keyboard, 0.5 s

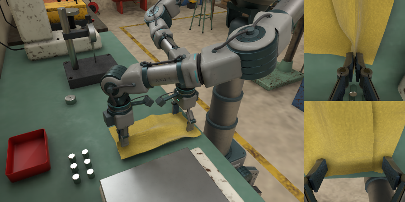R 108 555 622, 0 100 1, -42 -1 91, 92. L -94 513 484, -1 100 0, 48 0 -88, 3. Base. Camera 560, -1 60 80, 100 1 0

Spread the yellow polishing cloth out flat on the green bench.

R> a2 f2 w4 z3 L> z2
